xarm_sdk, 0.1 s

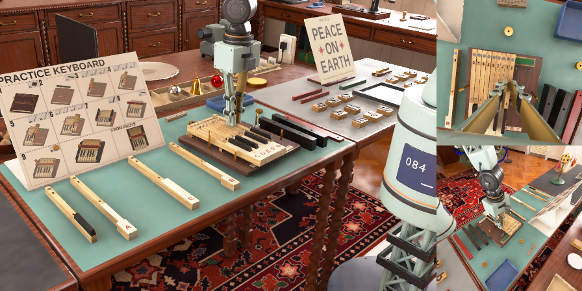R 348 -517 78, 0 0 -100, -100 -6 0, 11. Base. Camera 1239 386 624, -60 -66 -45, -75 66 3
arm.set_servo_cartesian([347.8, -516.7, 78.2, -179.9, 0.1, -86.7])
arm.set_gripper_position(54)
base.move(0.0, 0.0, 0.0)

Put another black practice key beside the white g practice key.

arm.set_servo_cartesian([347.8, -516.7, 78.1, -179.9, 0.1, -86.8])
arm.set_gripper_position(127)
base.move(-0.1, 0.0, 0.0)
